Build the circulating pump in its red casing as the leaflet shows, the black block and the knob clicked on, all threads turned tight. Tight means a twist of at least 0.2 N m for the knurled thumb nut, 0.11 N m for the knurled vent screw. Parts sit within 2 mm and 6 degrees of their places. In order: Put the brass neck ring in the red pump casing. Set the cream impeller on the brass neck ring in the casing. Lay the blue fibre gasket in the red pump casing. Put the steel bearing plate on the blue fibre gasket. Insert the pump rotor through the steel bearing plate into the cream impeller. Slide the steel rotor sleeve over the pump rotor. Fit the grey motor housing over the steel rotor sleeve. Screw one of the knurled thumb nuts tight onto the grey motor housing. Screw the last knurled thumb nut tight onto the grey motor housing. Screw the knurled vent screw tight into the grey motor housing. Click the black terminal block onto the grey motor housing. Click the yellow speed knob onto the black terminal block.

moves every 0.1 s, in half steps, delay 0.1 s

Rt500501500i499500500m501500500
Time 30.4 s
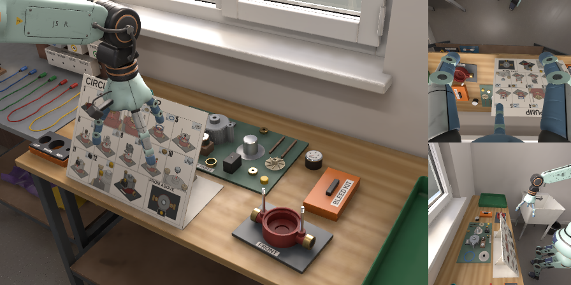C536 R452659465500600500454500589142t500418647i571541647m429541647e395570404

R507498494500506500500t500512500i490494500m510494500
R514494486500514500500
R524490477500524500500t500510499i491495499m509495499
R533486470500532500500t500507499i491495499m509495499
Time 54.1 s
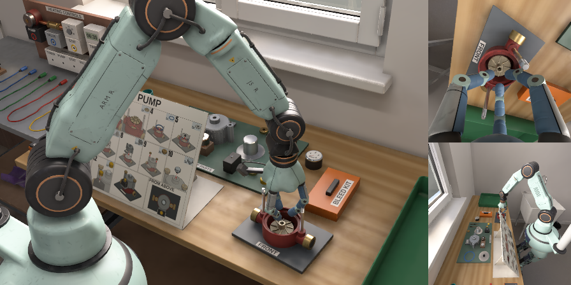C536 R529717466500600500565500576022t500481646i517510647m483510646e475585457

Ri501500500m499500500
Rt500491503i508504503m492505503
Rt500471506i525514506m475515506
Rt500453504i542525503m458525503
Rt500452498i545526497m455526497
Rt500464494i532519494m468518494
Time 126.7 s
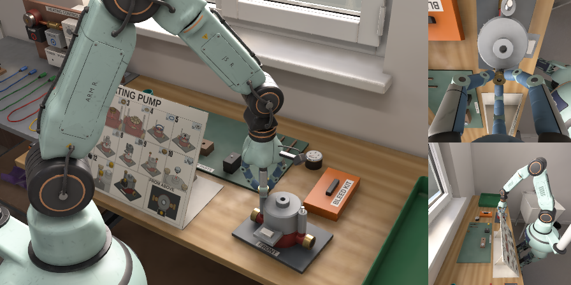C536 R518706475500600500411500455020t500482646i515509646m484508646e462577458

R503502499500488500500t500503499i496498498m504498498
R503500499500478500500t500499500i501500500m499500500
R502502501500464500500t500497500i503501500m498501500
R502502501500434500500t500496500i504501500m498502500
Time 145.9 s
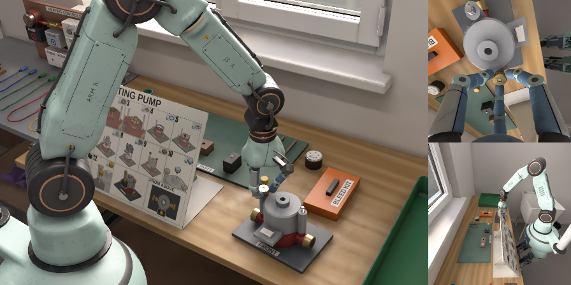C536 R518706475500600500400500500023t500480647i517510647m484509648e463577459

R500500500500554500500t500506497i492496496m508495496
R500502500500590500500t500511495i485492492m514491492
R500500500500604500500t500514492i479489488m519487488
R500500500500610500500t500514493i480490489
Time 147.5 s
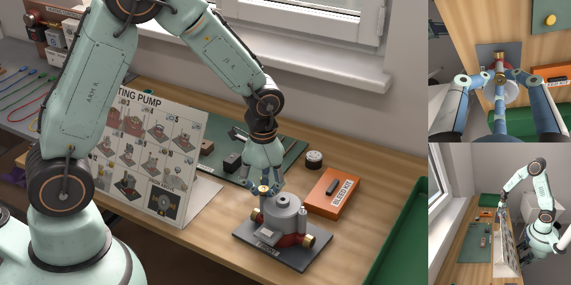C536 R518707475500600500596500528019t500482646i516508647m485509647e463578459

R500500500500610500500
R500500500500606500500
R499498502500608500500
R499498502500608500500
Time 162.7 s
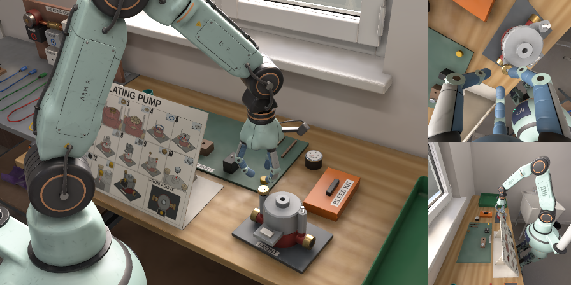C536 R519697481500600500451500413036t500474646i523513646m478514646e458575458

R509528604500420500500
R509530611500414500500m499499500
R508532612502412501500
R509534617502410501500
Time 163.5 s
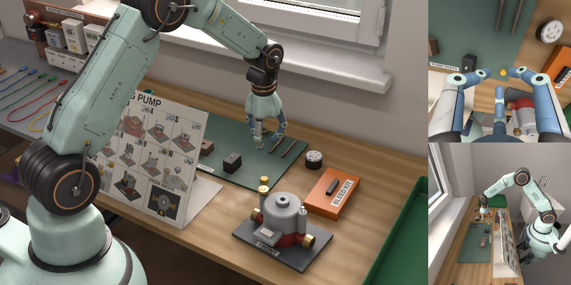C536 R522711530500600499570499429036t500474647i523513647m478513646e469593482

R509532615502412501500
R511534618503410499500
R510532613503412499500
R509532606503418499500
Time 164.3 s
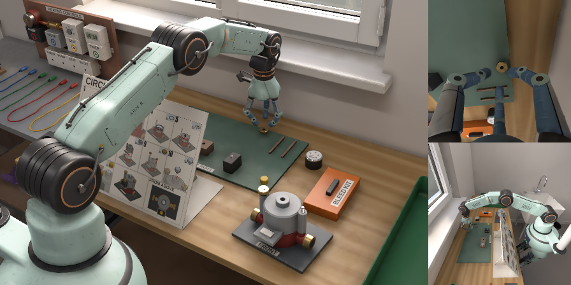C536 R525725571499600500595501530036t500474647i523513647m477513646e475630506

hold
hold
hold
hold
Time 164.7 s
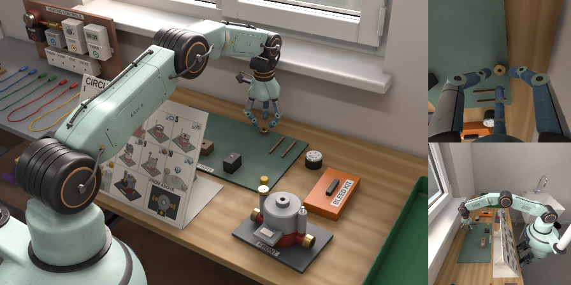C536 R525726572500600500595500532036t500474647i523513647m477513646e475632507

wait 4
R502502501
hold
hold
hold
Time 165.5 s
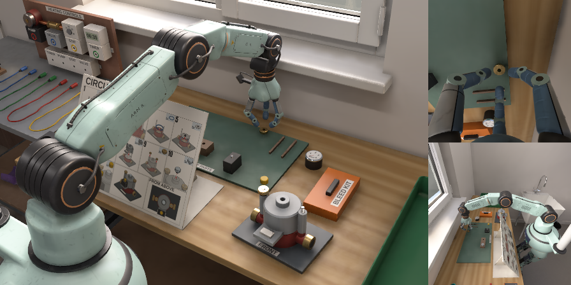C536 R525726572500600500595500532036t500474647i523513647m477513646e475633507

R497514501
R494530504
R495536502
R497532501
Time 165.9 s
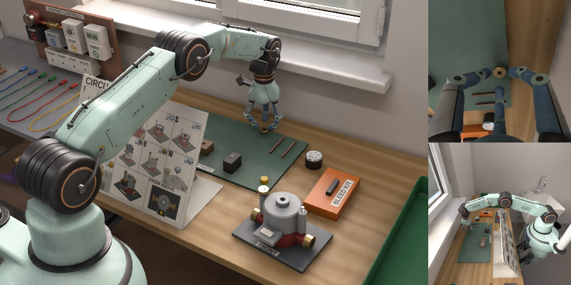C536 R525728572500600500595500532036t500474647i523513647m477513646e475635508

R500518500
R500506500
hold
hold
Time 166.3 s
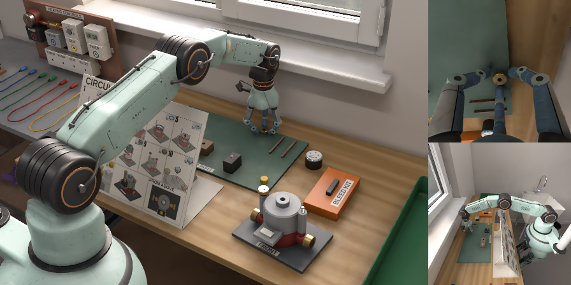C536 R524733572500600500595500532036t500474647i523513647m477513646e475637508

hold
Rt500505500i495497500m504498501
hold
Rt500505500i495497500m504498500
Rt500505500i494497500m505497500
Rt500505500i495497500m505497500
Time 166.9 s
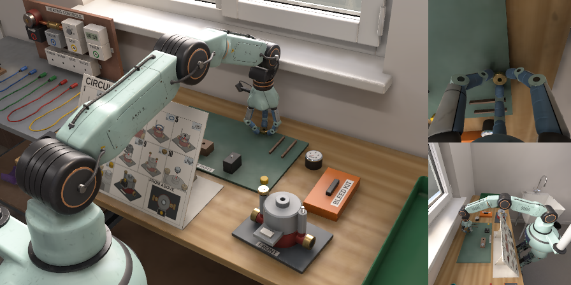C536 R524733572500600500595500532027t500479647i519510647m481511647e475637508

Rt500505500i494497500m505497500
Rt500503498i494497497m505497497
Rt500508496i487493493m512493493
Rt500514493i482490488m518490489
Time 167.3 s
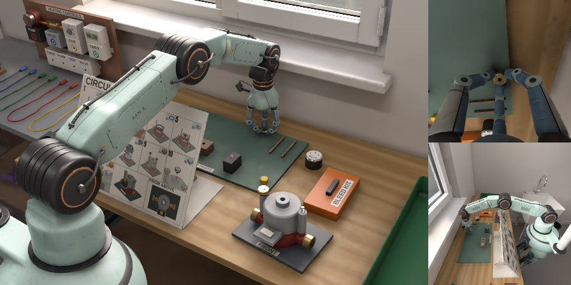C536 R524733572500600500595500532022t500482647i516509648m483510648e475637508

Rt500514493i482490489
R500482494500496500500
R503452482500488500500m517490490
R505434453500470500500
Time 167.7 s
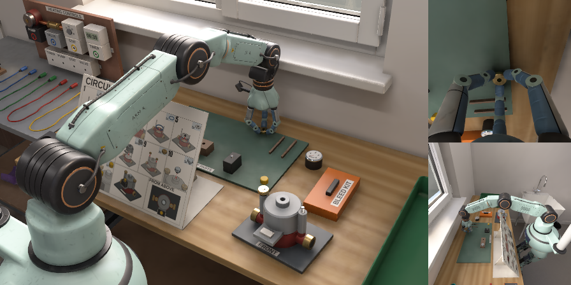C536 R524733572500600500595500532020t500482646i515508647m484509646e475635508

R509434416500446500500
R513442389500428500500
R515454377498420499500
R515464373498416499500
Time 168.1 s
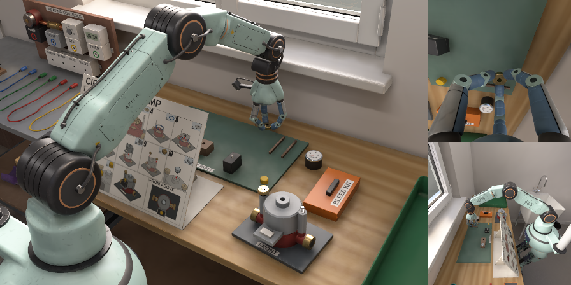C536 R526720559500600501580500559020t500482646i515508647m484509646e475614498

R513466370498414499500
R515466373497416501500
R515464371497414501500
R514464375498416499500
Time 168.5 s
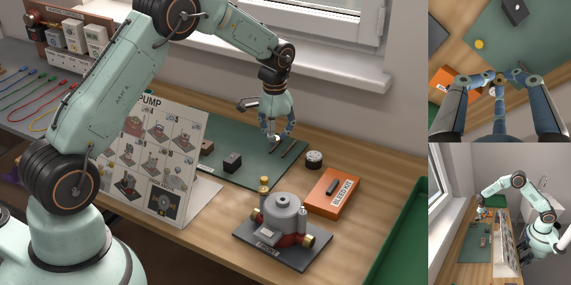C536 R530710527500600501521499598020t500482646i515508647m484509646e473597483

R515464373498416499500
R515464371497416501500
R516466373497416501500
R517466372498414499500
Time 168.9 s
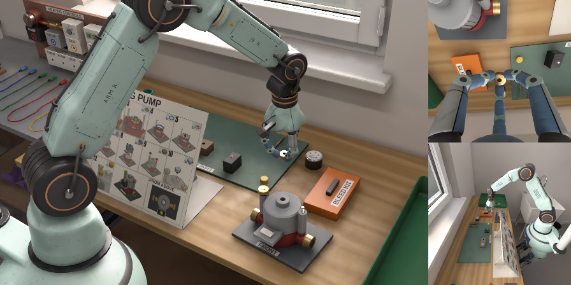C536 R533703503500600501467499594020t500482646i515508647m484509646e471586468

R515464371498414499500
R514470379498418499500
R516480386498422499500
R512498413497440501500
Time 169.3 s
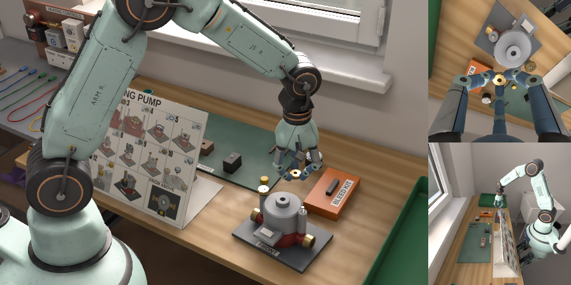C536 R537695472500600501413500548020t500482646i515508647m484509646e468580456

R509518443497462501500
R504524472498480499500
hold
Ri482491490m516489491
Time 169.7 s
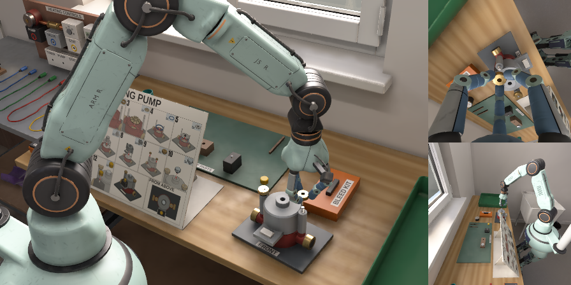C536 R539697458500600500402500520020t500482646i515508647m484509646e470580451

R500500500
hold
hold
hold
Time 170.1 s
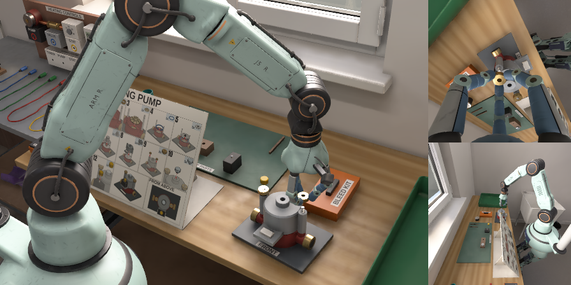C536 R539698458500600500402500518020t500482646i515508647m483509646e470580451

hold
R501508498500496500500
R503516499500492500500
R503522499500494500500
R501524498
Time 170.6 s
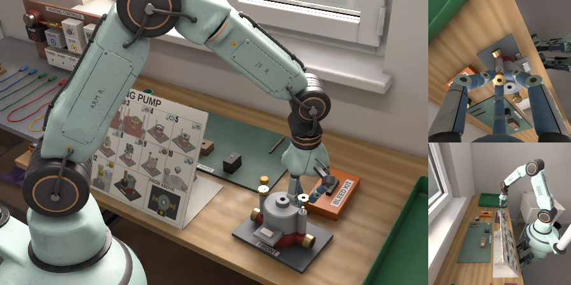C536 R539699457500600500401500515020t500482646i515508647m483509646e471581451

R500526500500498500500
R500524500
hold
hold
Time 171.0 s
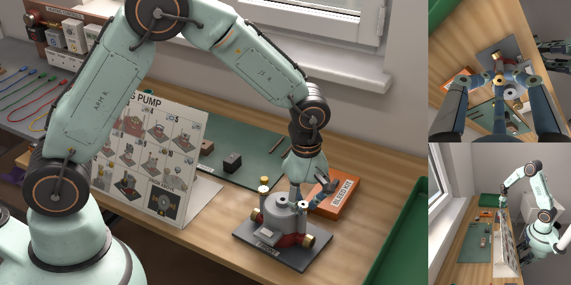C536 R539705457500600500401500513020t500483646i515509647m483509647e474583452

R501500498i484489490m518490490
hold
hold
R503500499500512500500
R503500499500530500500
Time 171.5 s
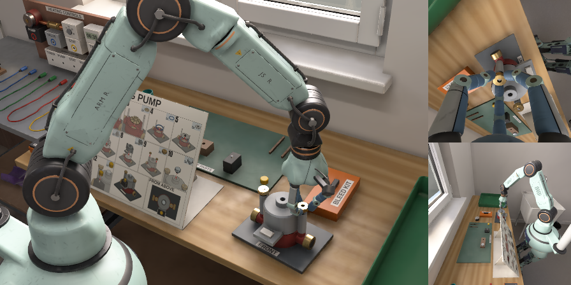C536 R539705457500600500401500514020t500483646i514509646m483509647e474583452

R503500499500562500500
R503500499500592500500
R501500496500606500500
R501500496500610500500
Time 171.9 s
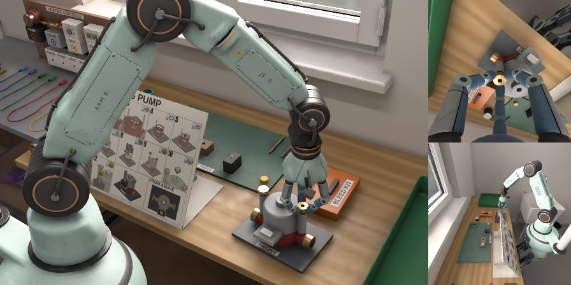C536 R539705458500600500422500562020t500483646i516508647m484511647e474583452

R503500499500610500500
R503500499500610500500i482490490m516487490
R503500497500612500500
R503500497500610500500
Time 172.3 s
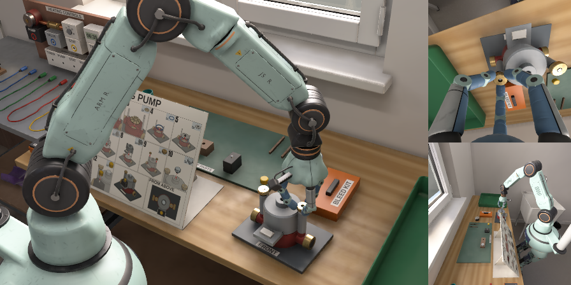C536 R539705458500600500494500600020t500484646i517508647m485511646e474583452

R503500497500608500500i480491489m515486490
R503500497500608500500
R503500497500610500500
R503500497500610500500
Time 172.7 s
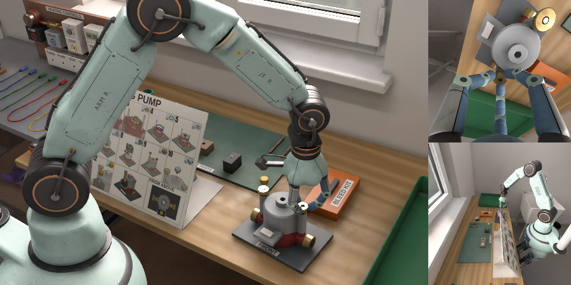C536 R539705458500600500568500573019t500483646i517508647m486510646e474583452

R503500497500610500500i479492489m513487491
R503500497500608500500
R503500497500612500500
R503500497500612500500
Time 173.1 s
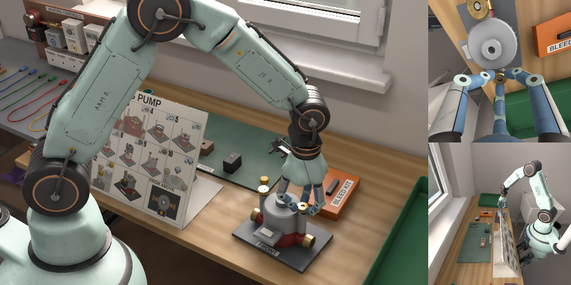C536 R539706458500600500600500500020t500482646i517507647m485509646e474583452

R501500496500612500500
R501500496500610500500
R501500496500610500500i480494490
R501500496498610499500
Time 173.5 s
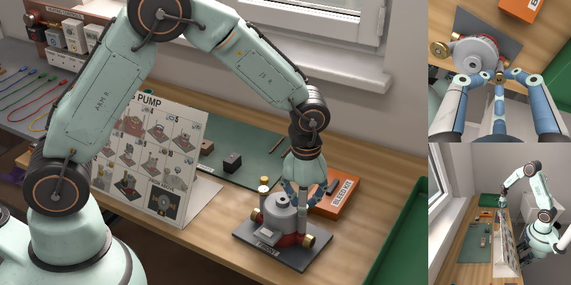C536 R539706458500600500567500426020t500481646i516507646m485508646e474583452

R501500496498608499500
R501500496500610500500
R501500496500612500500
R501500498500610500500i483493491m516491491
